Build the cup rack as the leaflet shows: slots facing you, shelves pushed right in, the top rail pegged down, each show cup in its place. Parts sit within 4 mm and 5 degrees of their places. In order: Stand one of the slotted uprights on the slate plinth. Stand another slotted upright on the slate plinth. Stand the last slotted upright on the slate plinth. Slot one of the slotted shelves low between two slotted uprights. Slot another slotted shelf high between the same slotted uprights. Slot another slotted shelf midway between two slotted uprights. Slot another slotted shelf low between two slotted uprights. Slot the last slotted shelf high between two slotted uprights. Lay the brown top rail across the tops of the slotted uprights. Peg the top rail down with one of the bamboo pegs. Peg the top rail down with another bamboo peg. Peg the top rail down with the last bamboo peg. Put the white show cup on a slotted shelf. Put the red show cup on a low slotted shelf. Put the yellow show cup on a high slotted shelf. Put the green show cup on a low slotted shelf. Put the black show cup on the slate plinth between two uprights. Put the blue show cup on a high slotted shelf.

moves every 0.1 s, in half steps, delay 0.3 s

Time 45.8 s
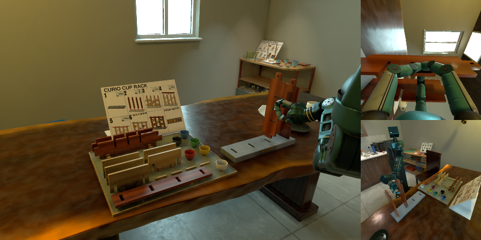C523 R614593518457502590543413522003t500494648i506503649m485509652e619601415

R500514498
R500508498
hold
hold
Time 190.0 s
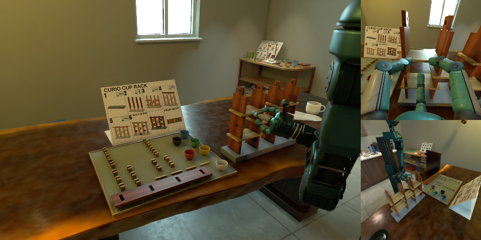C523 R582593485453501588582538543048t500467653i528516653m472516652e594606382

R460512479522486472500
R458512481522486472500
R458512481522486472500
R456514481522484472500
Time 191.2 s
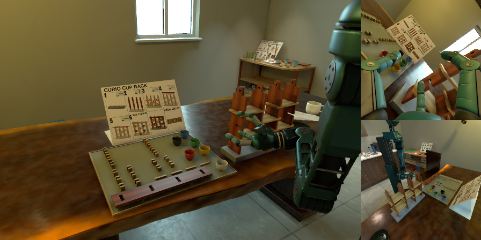C523 R555601471426498567563461567098t500443653i550529653m451528653e589607382

R459514489522480476500
R459514489522480476500
R459514489520480476500
R459514489520480476500
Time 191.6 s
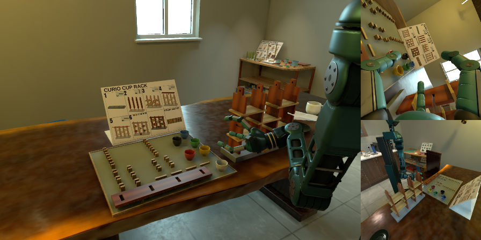C523 R545605469418503557544440567098t500443653i550529653m451528653e587606385

R459514489520480476500
R461516491520480476500
R463514491520478476500
R463514491520478476500
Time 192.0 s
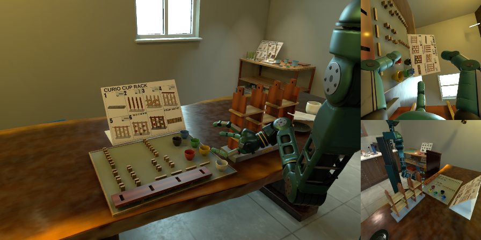C523 R536608466411509545523424561098t500443653i550529653m451528653e585605387

R463514491520478476500
R463514491522478476500
R463514491522478478500
R463512491520478478500
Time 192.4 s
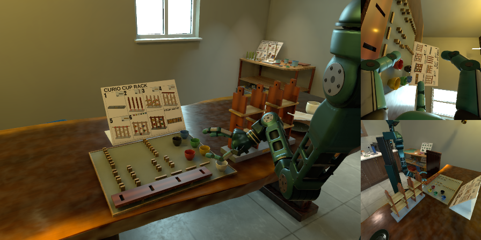C523 R528612464407519532499413550098t500443653i550529653m451528653e582604391

R465512493518478479500
R465512493518476477500
R465512491520476476500
R467512490520476478500
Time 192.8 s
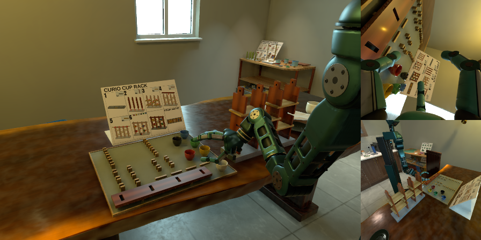C523 R520615461407531520477409533098t500443653i550529653m451528653e578603394

R467510490518476479500
R467510492518476479500
R467510492518476479500
R469510490518476477500
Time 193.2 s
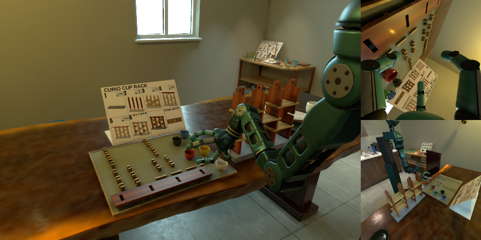C523 R513618459410544509458410514098t500443653i550529653m451528653e572601398

R469508488518476477500
R469506490518476477500
R471508490516474477500
R471508488516474477500
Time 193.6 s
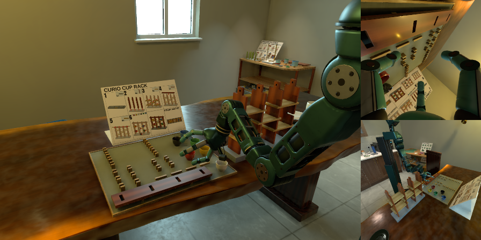C523 R506621457418558500443418493098t500443653i550529653m451528653e566599400

R471506488516476477500
R471504488516476477500
R473504486514476475500
R475504486514476475500
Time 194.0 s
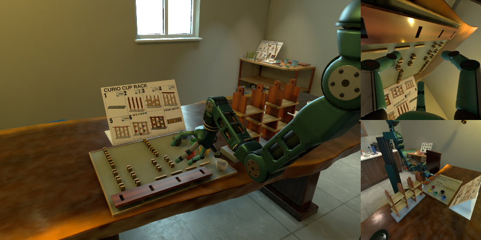C523 R500623455430571494433431472098t500443653i550529653m451528653e559596401

R475504484514476475500
R475502484514476475500
R477502482512476475500
R479502482512476473500
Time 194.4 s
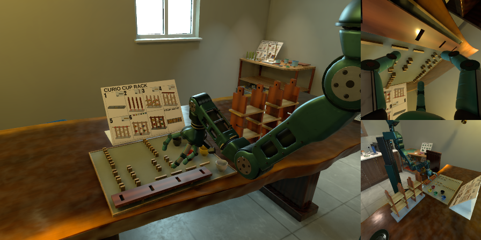C523 R495624452446584491429448452098t500443653i550529653m451528653e550592401

R478500480512476473500
R478498480512476473500
R480498479512476473500
R480498477512476473500
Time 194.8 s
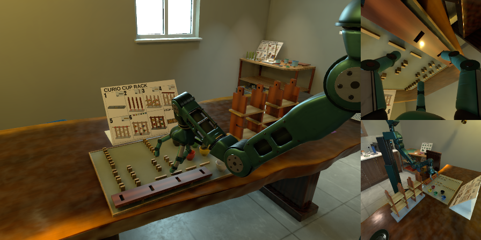C523 R491625448465593491431468435098t500443653i550529653m451528653e542589399

R482498477512478473500
R484498479512480475500
R487498483509484481500
R491498489505490488500
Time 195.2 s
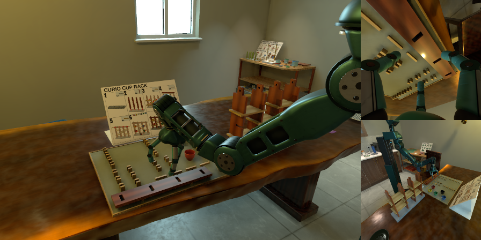C523 R487625443486599495439487422098t500443653i550529653m451528653e534586395

R496500494503494492500
hold
R500500500
hold
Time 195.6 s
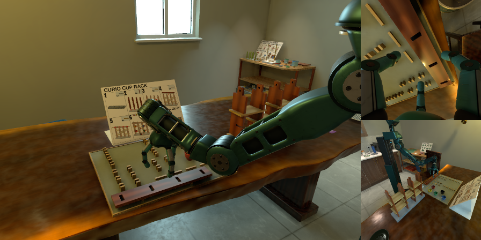C523 R485624440499600500447499415098t500443653i550529653m451528653e530584393

hold
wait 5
R500520498
R500540498
R500552498
